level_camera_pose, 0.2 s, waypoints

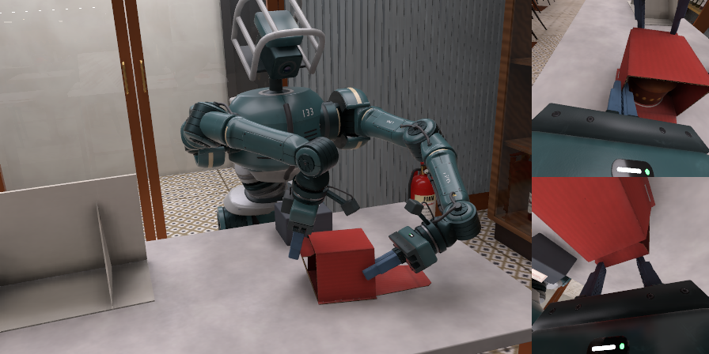R 37 468 960, -19 94 27, -23 22 -95, 54. L 174 517 914, -90 42 -14, -9 13 99, 1. Base. Camera 571, -2 32 95, 100 6 0
R509617490481594527477522405054 L544629479410542486491513599001 B500500500

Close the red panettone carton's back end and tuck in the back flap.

R511617490481594527486525404054 L543629478410542486491513599000
